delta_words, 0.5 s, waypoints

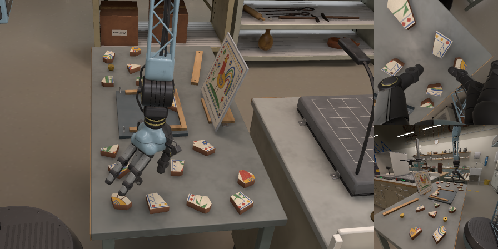R -42 924 1040, -4 100 -4, -73 -6 -68, 60, tips 0 -42 176, 30 124 157, 0 41 178, -30 125 157. Base. Camera 1013, 4 58 81, 100 -7 0

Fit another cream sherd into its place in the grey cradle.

R right 22 down 25 near 51 tipaway 1 cw 17 tipright 1 open 1t500500500i500500500m500500500r500501500 B500500500
